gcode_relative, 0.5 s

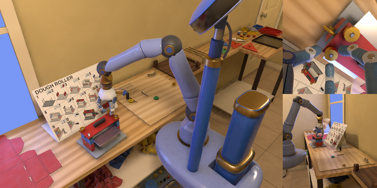R 427 258 139, 1 0 -100, -28 96 0, 35, tips 0 -25 146, 22 13 146, -23 13 146. Base. Camera -398 739 909, 62 -53 -58, -65 -76 -1

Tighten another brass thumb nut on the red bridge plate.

G91 G1 X0.9 Y0.8 Z-0.2 A-0.3 B-0.2 C59.7 S35.5
